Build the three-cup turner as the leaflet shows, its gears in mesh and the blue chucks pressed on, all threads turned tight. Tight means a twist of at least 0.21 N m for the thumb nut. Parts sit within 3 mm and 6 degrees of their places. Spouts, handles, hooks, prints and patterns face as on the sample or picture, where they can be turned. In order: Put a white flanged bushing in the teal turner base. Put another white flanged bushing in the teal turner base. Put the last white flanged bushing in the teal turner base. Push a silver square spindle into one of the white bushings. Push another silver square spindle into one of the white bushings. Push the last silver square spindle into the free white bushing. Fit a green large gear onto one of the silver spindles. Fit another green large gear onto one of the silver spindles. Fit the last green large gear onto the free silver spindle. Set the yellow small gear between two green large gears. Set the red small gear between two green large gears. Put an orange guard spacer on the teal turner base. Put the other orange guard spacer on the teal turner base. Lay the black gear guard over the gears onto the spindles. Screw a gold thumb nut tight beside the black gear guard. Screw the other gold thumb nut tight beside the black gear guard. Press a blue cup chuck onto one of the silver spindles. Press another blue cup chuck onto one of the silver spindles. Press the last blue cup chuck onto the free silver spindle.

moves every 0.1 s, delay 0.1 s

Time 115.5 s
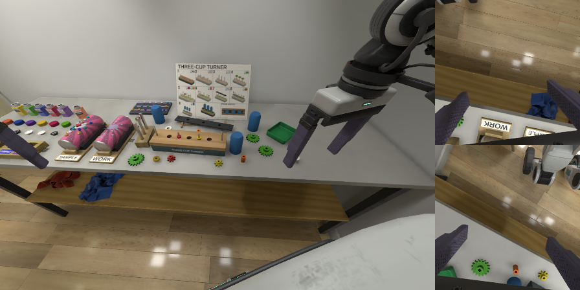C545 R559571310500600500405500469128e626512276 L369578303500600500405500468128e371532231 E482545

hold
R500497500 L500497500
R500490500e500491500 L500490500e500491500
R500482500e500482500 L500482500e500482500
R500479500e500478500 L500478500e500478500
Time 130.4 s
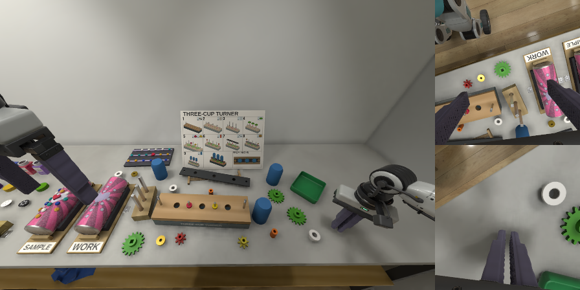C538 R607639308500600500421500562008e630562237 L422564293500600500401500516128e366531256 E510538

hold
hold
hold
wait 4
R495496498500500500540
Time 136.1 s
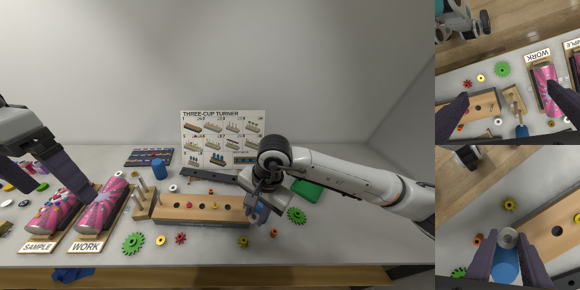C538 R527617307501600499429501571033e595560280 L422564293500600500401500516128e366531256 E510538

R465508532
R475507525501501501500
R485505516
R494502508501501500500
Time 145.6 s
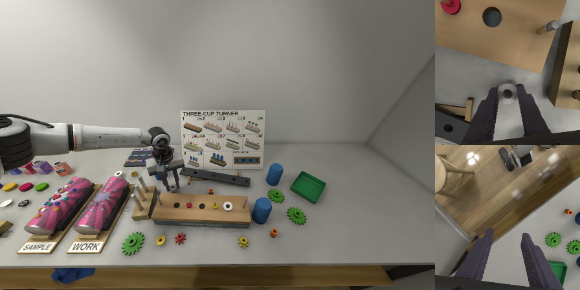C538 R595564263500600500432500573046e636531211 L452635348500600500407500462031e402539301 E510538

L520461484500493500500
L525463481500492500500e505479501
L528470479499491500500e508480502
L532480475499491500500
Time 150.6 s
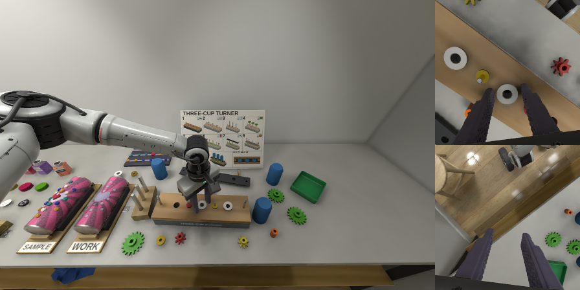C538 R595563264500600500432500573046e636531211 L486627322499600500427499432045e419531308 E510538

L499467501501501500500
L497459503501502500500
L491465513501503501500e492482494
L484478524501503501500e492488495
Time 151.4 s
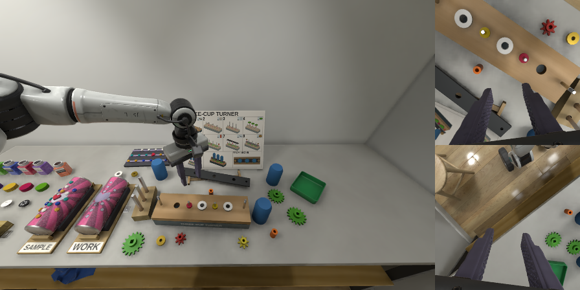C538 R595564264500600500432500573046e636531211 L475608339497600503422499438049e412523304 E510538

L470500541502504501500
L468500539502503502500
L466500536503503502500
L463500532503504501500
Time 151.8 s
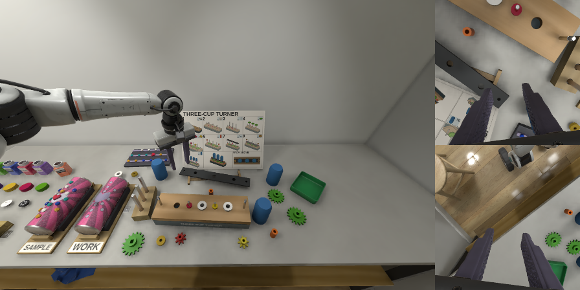C538 R595564264500600500432500573046e636531211 L461608357495600505419499442049e410526304 E510538

L458500528503504501500
L455500525502504501500
L454500522502504501500e488502494
L454501521502504502500e489502493
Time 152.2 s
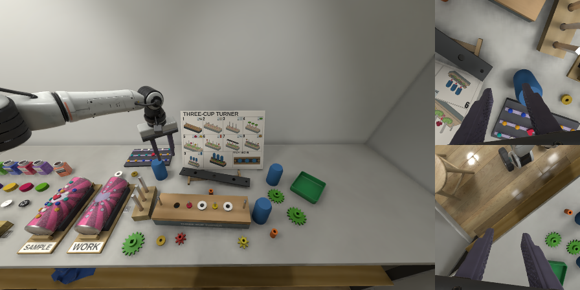C538 R595564264500600500432500573046e636531211 L441608369495600508415500447049e405529302 E510538

L453502519503504502500e489503494
L453505515502504501500
L453511506502503501500
L454518497502503501500
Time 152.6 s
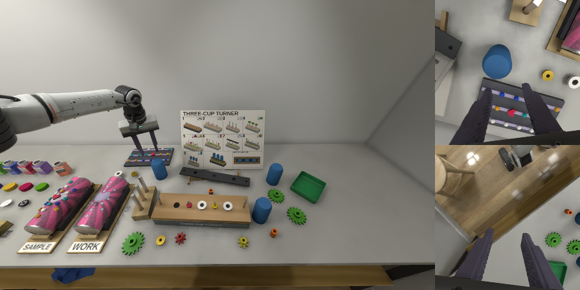C538 R595564264500600500432500573046e636531211 L420610377494599512412500453049e400530300 E510538

L455521493502504501500
L455522493502504501500
L454522493502503502500
L454521493502503501500
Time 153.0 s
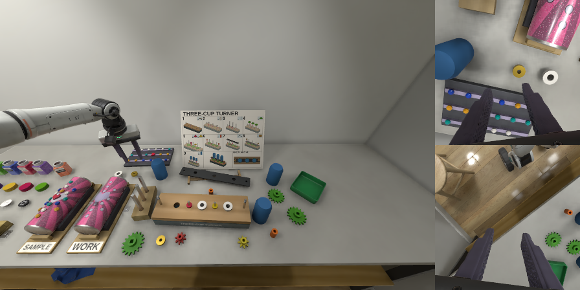C538 R595564264500600500432500573046e636531211 L400619374493599515409500458049e390535293 E510538

L456520493502503501500
L460519494502503501500
L471514496
L483508498501501500500
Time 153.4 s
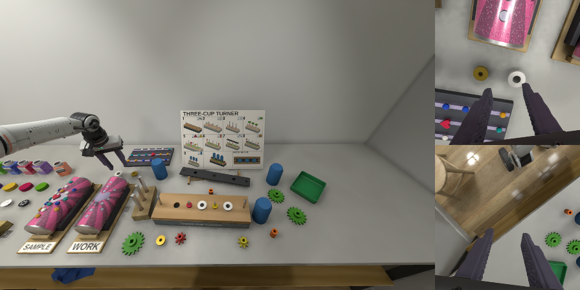C538 R595564264500600500432500573046e636531211 L381628371493598518408500462049e384540287 E510538

L492503499
hold
L500500500500500501500
hold
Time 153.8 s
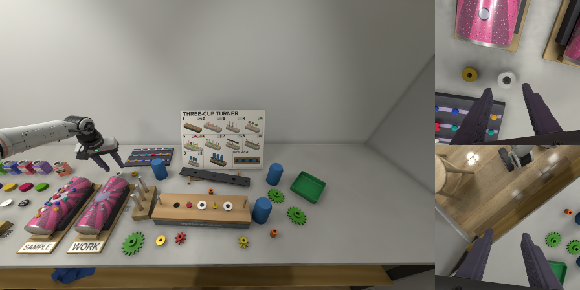C538 R595564264500600500432500573046e636531211 L378629370493598518407500462049e383541286 E510538

hold
L500507500
L500513500
L500517500
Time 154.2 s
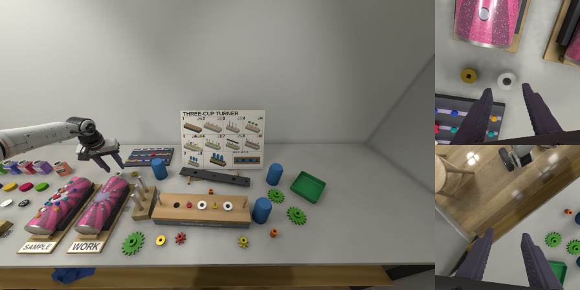C538 R595564264500600500432500573046e636531211 L378631370492598518407500463049e383541286 E510538

L500517501
L501513500e504502504
L500507500
hold
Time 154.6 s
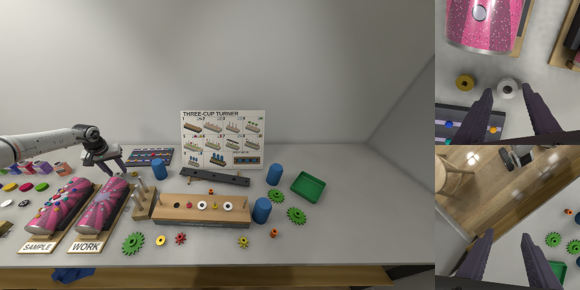C538 R595564264500600500432500573046e636531211 L378638370492598518407500462049e385544288 E510538

L500501500
L501500500500500500460
L500500500500500500460
L500500500500500500460
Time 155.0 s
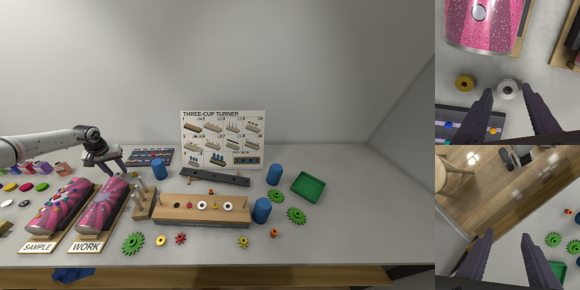C538 R595564264500600500432500573046e636531211 L378638370492598518407500462049e385544288 E510538

hold
L500500500500500500462
hold
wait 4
L504490499
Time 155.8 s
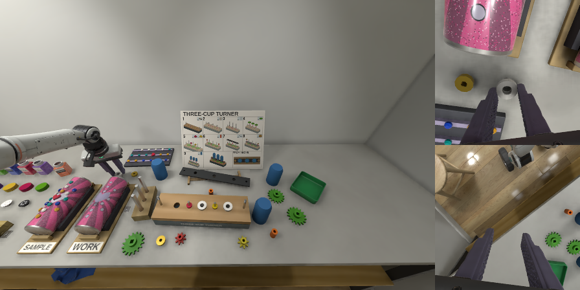C538 R595564264500600500432500573046e636531211 L378638371492598518407500462032e385544288 E510538

L510479499
L521470498
L531466497500499500500
L535464497
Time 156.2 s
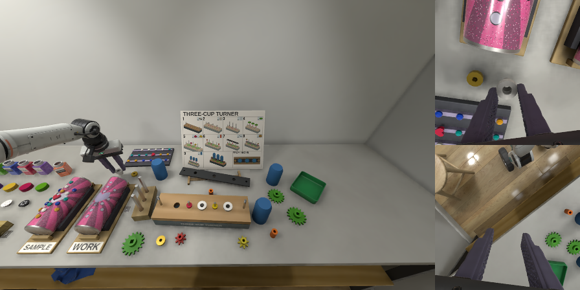C538 R595564264500600500432500573046e636531211 L383630370492598519407500462032e383540286 E510538

L536464496499499499500
L537464495499499499500
L537467494500499500500
L537473489500498500500
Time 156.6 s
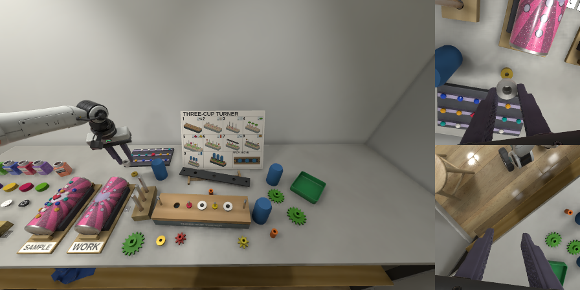C538 R595564264500600500432500573046e636531211 L399614368492598519408500461032e382533285 E510538

L538479484e503487501
L539487479499499500500
L540493474499499500500
L541497471499499499500
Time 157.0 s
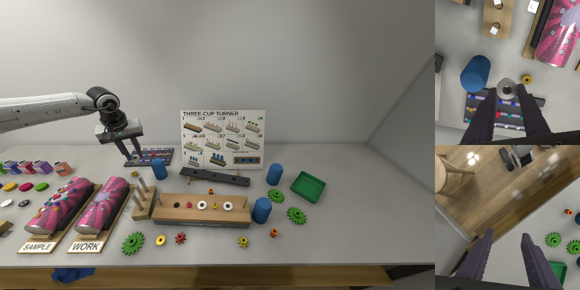C538 R595564264500600500432500573046e636531211 L416604362491598519409500459032e383528285 E510538

L541499470499498499500
L541500469
L541501469500499500500e509494508
L541501469e512492510
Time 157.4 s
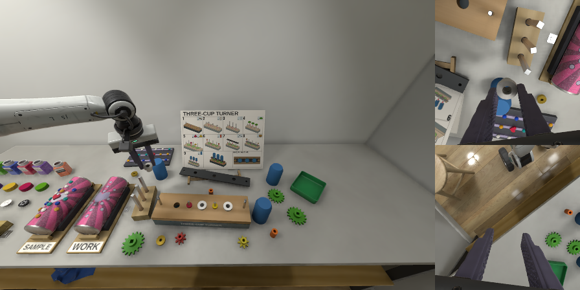C538 R595564264500600500432500573046e636531211 L435603348491598518410500457032e385526287 E510538

L540502469499498499500e515493512
L536510470
L531518472
L524528476500499500500
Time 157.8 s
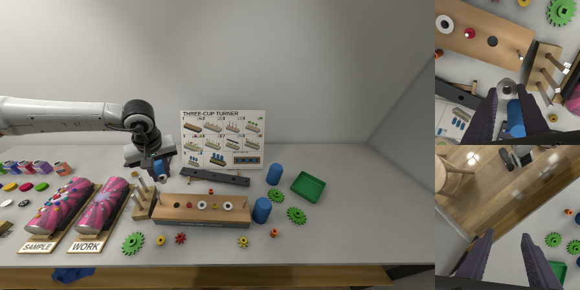C538 R595564264500600500432500573046e636531211 L452605335490598518411500455032e391524292 E510538

L518533480
L512527486500499499500
L507517491
L503508495
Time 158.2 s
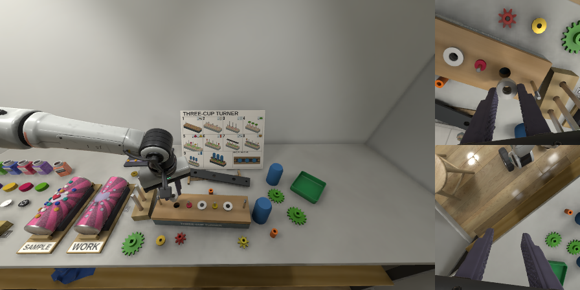C538 R595564264500600500432500573046e636531211 L460617326490598518412500453032e397528298 E510538

hold
hold
hold
L500504501
L500507501
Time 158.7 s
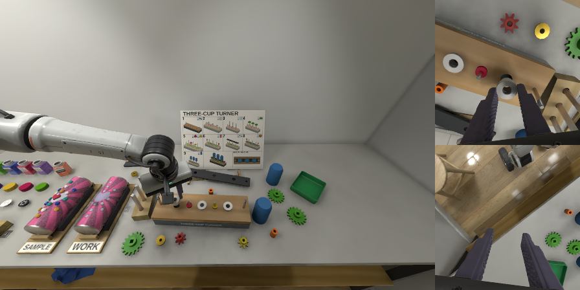C538 R595564264500600500432500573046e636531211 L461619324491598518412500453032e398529298 E510538

L500508501
L500507501
L500506500
L500505500
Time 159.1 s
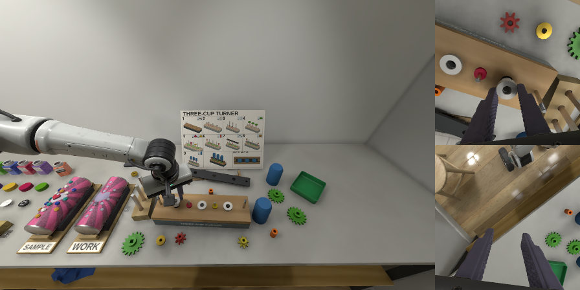C538 R595564264500600500432500573046e636531211 L461623325491598518412500453032e398531299 E510538

L500503500
L500502500
hold
hold
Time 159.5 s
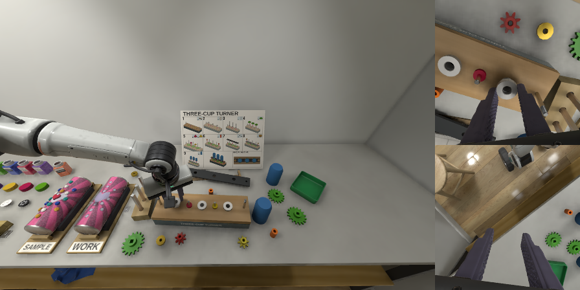C538 R595564264500600500432500573046e636531211 L461624325491598518412500453032e399532299 E510538

hold
L500502500
L500504500
L500507500e504499502
L500509500e503500502
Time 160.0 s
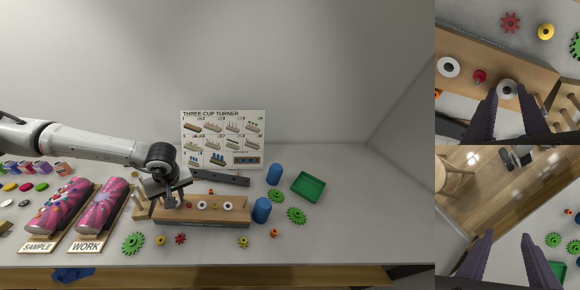C538 R595564264500600500432500573046e636531211 L461625325491598518412500453032e399532299 E510538

L500510500
L499512500
L499512501
L499512501
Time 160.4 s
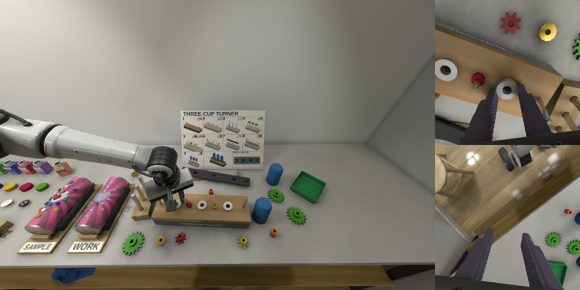C538 R595564264500600500432500573046e636531211 L461628325491598518412500453032e400532300 E510538

L499514501
L499515501
L499516501
L499515501
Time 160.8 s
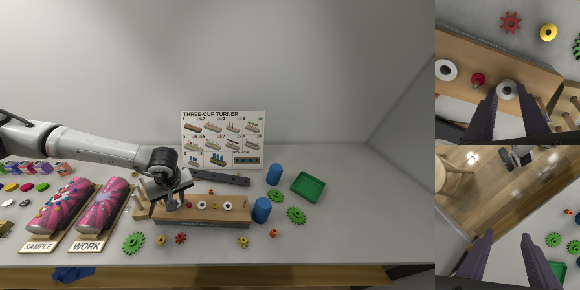C538 R595564264500600500432500573046e636531212 L461628326490598518412500453033e400533301 E510538

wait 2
L499507500
L500502500499500500513
L500500500
hold
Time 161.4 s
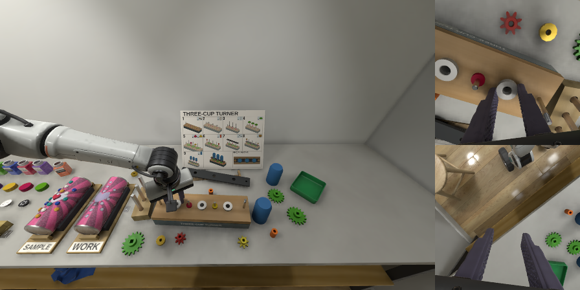C538 R595564264500600500432500573046e636531211 L461628325490598518412500453032e400533300 E510538

hold
hold
hold
L500498500
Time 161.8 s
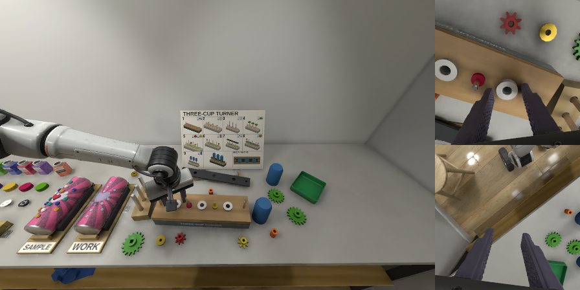C538 R595564264500600500432500573046e636531211 L461628325490598518412500453045e400533300 E510538

L500490500500501500500
L499480500500503500479
L496467500499507499500
L492458499497511499500
